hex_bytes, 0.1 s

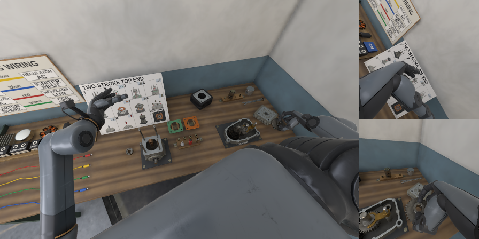R 513 595 367, -43 89 13, 46 9 88, 13, tips 16 26 108, 26 65 110, 6 45 64, -13 42 57. L -240 382 367, 63 10 77, 74 -40 -55, 96, tips 17 13 122, 29 -106 123, 6 -107 125, -18 -107 121. Base. Camera 738, 0 83 55, 100 0 0

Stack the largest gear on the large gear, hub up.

8497E780B8527ED759FFF8178057F48008008008008008007FE8117F0800800800800800800000800800800800800800800800800800800800800800800
